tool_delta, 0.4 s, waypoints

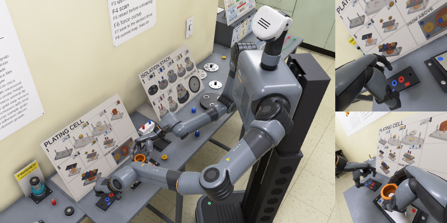R -120 1077 888, -19 64 -74, -97 0 24, 43, tips 17 15 124, 26 74 125, 6 76 124, -14 43 56. L -246 1129 738, -1 100 0, 90 1 -43, 38, tips 17 -9 115, 27 -84 116, 6 -44 74, -13 -40 67. Base. Camera 1167, 0 67 75, 100 0 0

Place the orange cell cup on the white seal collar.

R473498523499500502485t501514498i499493499m500493498r500500500 L501499500500500500499t500499499i500500500m500500500r500500500 B500500500
